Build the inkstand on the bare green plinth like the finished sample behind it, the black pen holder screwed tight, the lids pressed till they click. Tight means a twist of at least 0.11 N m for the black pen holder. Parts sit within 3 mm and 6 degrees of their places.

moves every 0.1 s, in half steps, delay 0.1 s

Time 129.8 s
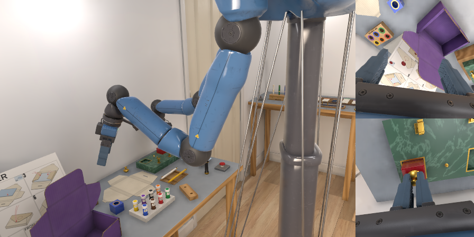C517 R467657627500600500438500421011e525581574 L427605483466594497508500400094e508589451

hold
hold
R500504500
R502506499
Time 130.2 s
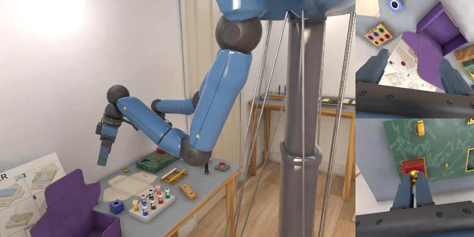C517 R467657627500600500438500421011e525581574 L427605482466594497508500400094e508589450

R502504499
R500504500500500500516
R500504500
hold
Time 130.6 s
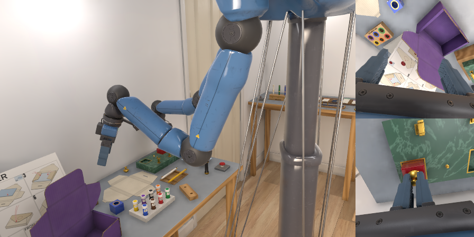C517 R467658627500600501438500421011e524580574 L427605482466594497508500400094e508589451

hold
hold
hold
R502496499
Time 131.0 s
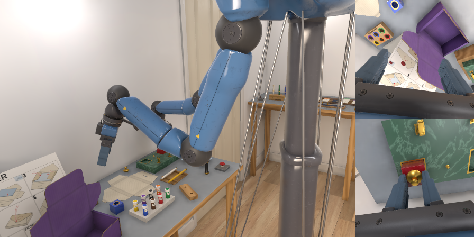C517 R467658627500600500438500421027e524580574 L427605482466594497508500400094e508589450

R502482499
R501468494500498500500
R507466472500482500500
R516470441500462500503
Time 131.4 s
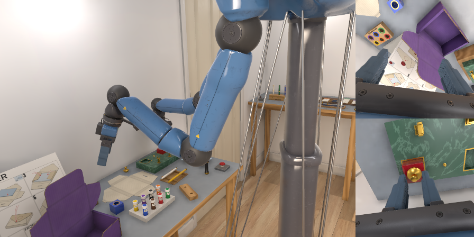C517 R467653626500600501440500420027e525581573 L427605482466594497508500400094e508589451

R526478408500440500500
R535488384500422500500
R545504374499412498500
R551516374499406498500
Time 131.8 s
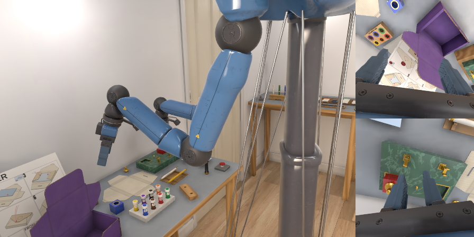C517 R474650605499600501485501401030e536590559 L427605482466594497508500400094e508589451

R554522375499404498500
R553524378499406498500
R548524384499412498500
R542522396499422498500
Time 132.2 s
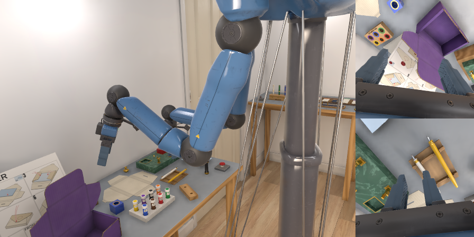C517 R485654577500600501554500416030e555595543 L427605482466594497508500400094e508589450

R529524428497446500500
R516526461498472501500
R506518485500488500500
hold
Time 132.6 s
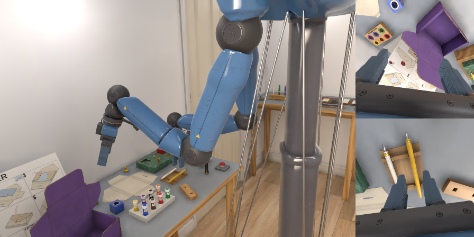C517 R491659564500600501580500440030e566595538 L427605482466594498508500400094e508589451

hold
R500500500
R499502498
R497514500498502501500
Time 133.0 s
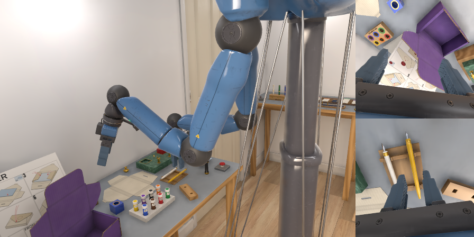C517 R491660564500600500580500441030e566595538 L427605482466594497508500400094e508589451

R496528501
R497538502
R498544501
R500540500
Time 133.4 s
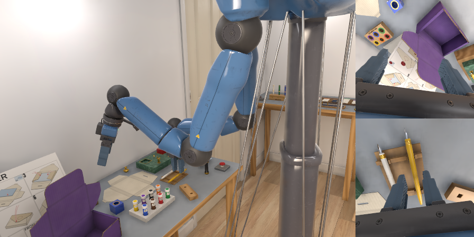C517 R490668564500600500580500440030e565596538 L427605482466594497508500400094e508589450

R500530500
R502516499
hold
R502500499
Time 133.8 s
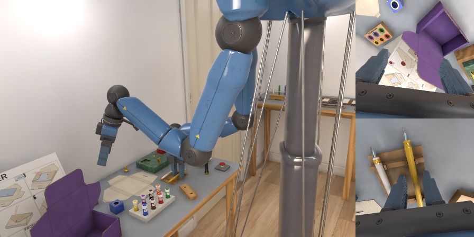C517 R490672564500600500580500440030e564596539 L427605482466594497508500400094e508589450

R500500500500500500469
hold
hold
hold
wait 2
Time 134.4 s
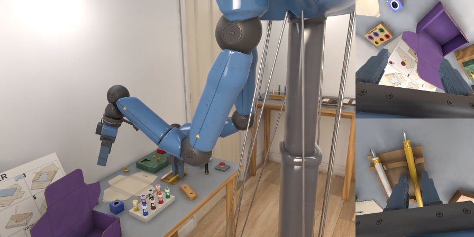C517 R490672564500600500580500440011e564596539 L427605482466594497508500400094e508589450

hold
hold
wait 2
R500484500
R498468501500504500500
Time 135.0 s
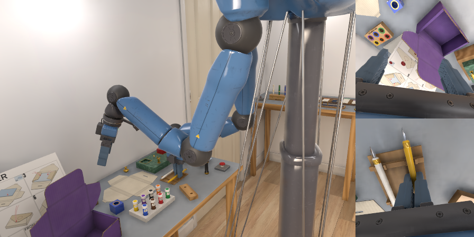C517 R490672564500600500580500440008e564596539 L427605482466594497508500400094e508589450

R496458508500522500500
R493454518500544500500
R486452528500568500500
R481452534499586498500
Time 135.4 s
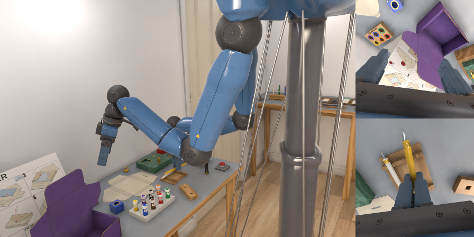C517 R489662567500600500563500422008e564596539 L427605482466594498508500400094e508589450

R480454537499592498500
R480460537500592500500
R480468537500592500500
R480476537500592500500
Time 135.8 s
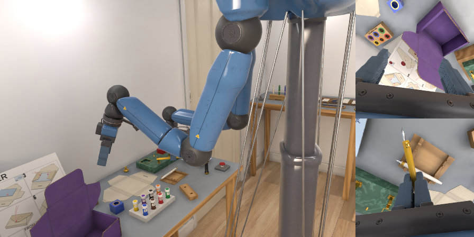C517 R484653575500600499498499400008e558596541 L427605482466594497508500400094e508589450

R480482537502594499500
R480488537502594499500
R480492537500594500500
R479494536501592502500
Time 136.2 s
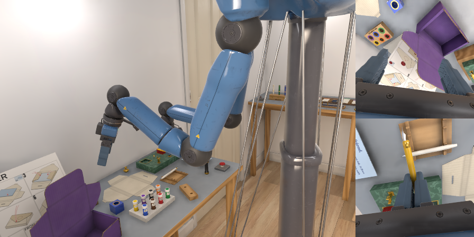C517 R479649584500600500426500433008e549595546 L427605482466594498508500400094e508589450

R479498536501592502500
R482502536500594500500
R482504539500594500500
R482508539501594502500
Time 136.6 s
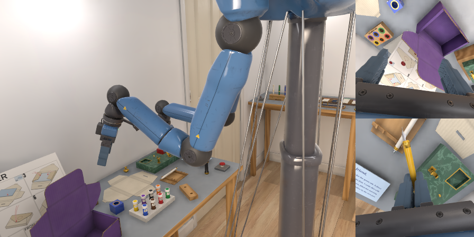C517 R475650591500600500401500489008e545593549 L427605482466594498508500400094e508589450

R482514536501592502500
R484520535500586500500
R488522527500562500500
R494522515500536500500
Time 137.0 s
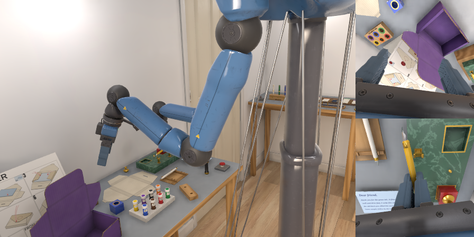C517 R472653599500600500415500553008e539591555 L427605482466594497508500400094e508589450

R498514504501516502500
R500502500
R500498500500500500500
hold
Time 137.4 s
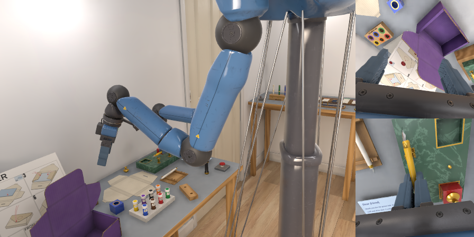C517 R471656601500600501422499562008e537591556 L427605482466594497508500400094e508589450

hold
R500508500
R500516500
R502518499
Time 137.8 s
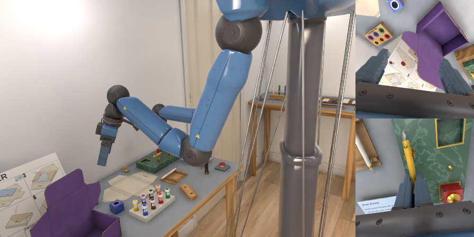C517 R471657601500600500422500562008e537591556 L427605482466594497508500400094e508589450

R500518500
R500516500
R500510500
R500506500
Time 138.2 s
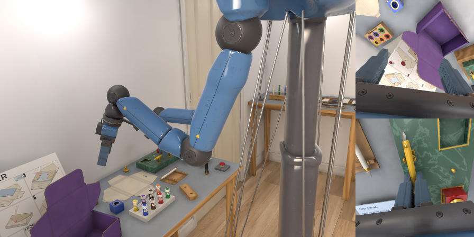C517 R471661601500600500422500562008e537590556 L427605482466594497508500400094e508589450

hold
hold
R502500499500502500517
hold
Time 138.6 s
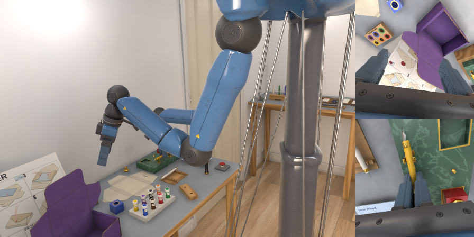C517 R471661601500600500422500562008e536590556 L427605482466594497508500400094e508589450

hold
hold
hold
hold
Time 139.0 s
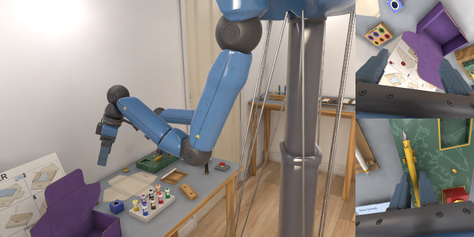C517 R471661601500600500422500563025e537590556 L427605482466594497508500400094e508589450

R500496500
R500484500
R500466500
R500442500
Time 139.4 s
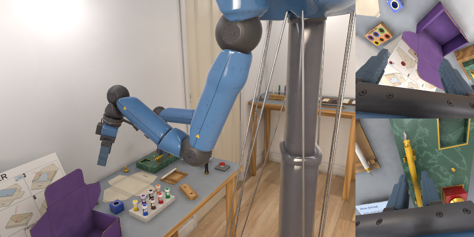C517 R471659601500600500422500563025e537591556 L427605482466594497508500400094e508589450

R500426500
R500436500
R500458500
R500478500
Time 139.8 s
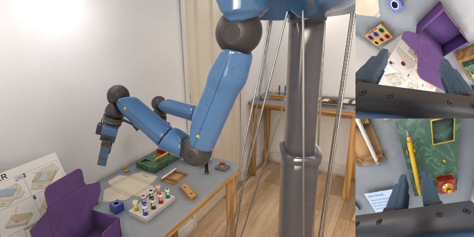C517 R471645601500600501422499563025e537591556 L427605482466594497508500400094e508589451

hold
hold
hold
hold
B500499495
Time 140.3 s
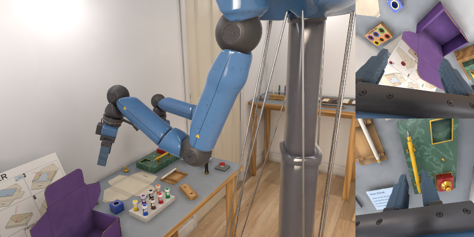C517 R471644601500600500422500563025e537591556 L427605482466594497508500400094e508589450

B500499487
R501500502 B500498478
B500497469
B500496460
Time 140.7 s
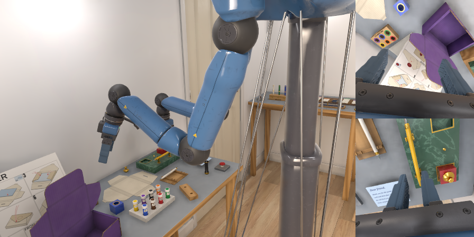C517 R477644606500600501425500567025e540591558 L427605490466594499503500400094e507589453

B499496453
B499495446
B499494440
B500494434
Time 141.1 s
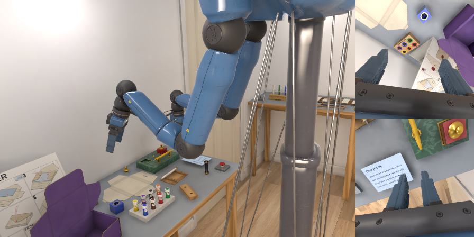C517 R498644621500600500437500577025e552591563 L431605514466594504487500401094e504589464

B500493429
B499493425
B499493423
B499493421
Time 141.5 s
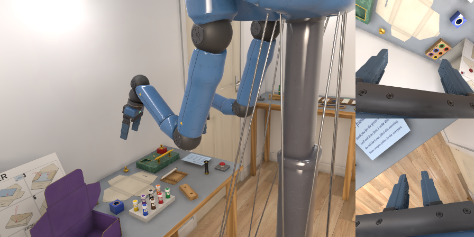C517 R531644636500600500455500589025e571591567 L442605547468594512466500406094e503589482

B499492421
B499492422
B499493423
B499494425
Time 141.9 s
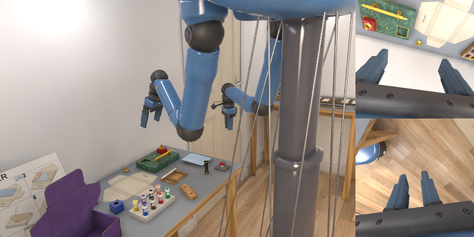C517 R572644643500600500479500598025e593591568 L463605579472594519444500417094e506589501

B499494429
B500494434
B500494440
B500495445
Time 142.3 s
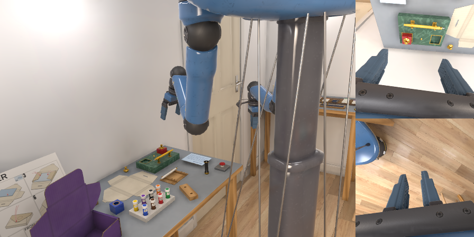C517 R607644642500600500500500600025e612591563 L487605602477594525427500431094e512589517

B499495453
B500496460
B500497469
B500498477
